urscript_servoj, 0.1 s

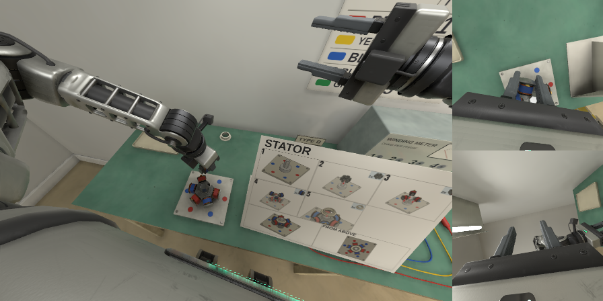R joints 107 59 -103 123 34 8 -26, 437 -24 1219, 34 94 0, 0 0 -100, 50. L joints 96 52 -120 132 -121 62 67, 357 166 893, 26 -10 -96, -37 -93 -1, 31. Torso joints 438. Base. Head 18 51. Camera 112 23 1305, 60 19 -78, 31 -95 0
servoj([1.8634, 1.0229, -1.8030, 2.1397, 0.5862, 0.1393, -0.4507]) # right
rq_move(139) # right
servoj([1.6706, 0.9159, -2.0911, 2.3101, -2.1122, 1.0847, 1.1624]) # left
rq_move(183) # left
set_torso([0.438])
set_base([0.000, 0.000, 0.0000])
set_head([0.3129, 0.8913])

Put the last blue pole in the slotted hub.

servoj([1.8613, 1.0220, -1.8018, 2.1403, 0.5860, 0.1374, -0.4516]) # right
servoj([1.6033, 0.8320, -2.0834, 2.3171, -2.1850, 1.0930, 1.2369]) # left
rq_move(255) # left
set_base([0.000, 0.000, 0.0002])
